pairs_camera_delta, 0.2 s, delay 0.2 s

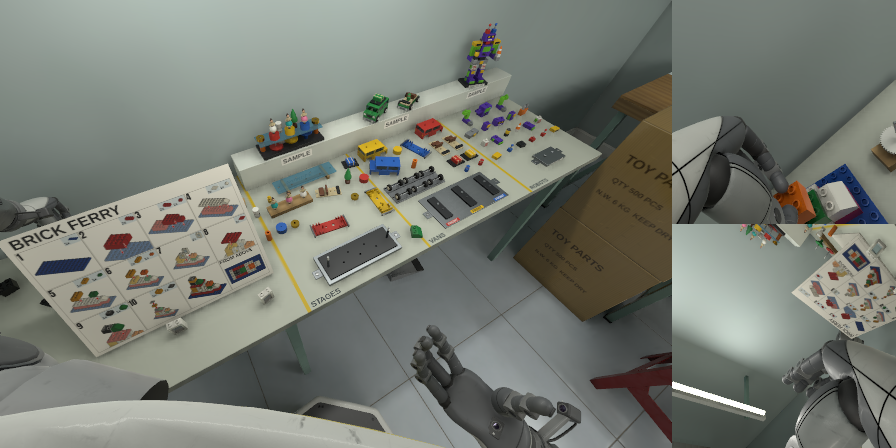R 166 164 337, -25 -72 -65, -75 -28 60, 104, tips 9 -10 133, 25 112 135, 7 113 135, -11 113 131. L -675 21 749, 0 61 79, 38 73 -56, 6, tips 17 -34 123, 18 -65 124, 7 -48 69, -11 -46 61. Base. Camera 701, 0 -61 -80

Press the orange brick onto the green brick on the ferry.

R: position x=+0 y=+0 z=+0 rotation rx=+0.0 ry=+0.1 rz=+0.0 thumb thumb_x=+0 thumb_y=+0 thumb_z=+0 index index_x=+0 index_y=+0 index_z=+0 middle middle_x=+0 middle_y=+0 middle_z=+0 ring ring_x=+0 ring_y=+0 ring_z=+0 | L: position x=+1 y=+0 z=+1 grip=-6 thumb thumb_x=+0 thumb_y=-3 thumb_z=-1 index index_x=+1 index_y=+4 index_z=-2 middle middle_x=+0 middle_y=+0 middle_z=+3 ring ring_x=+0 ring_y=+2 ring_z=+3 | base forward=+0 left=+0 turn_left=+0.0
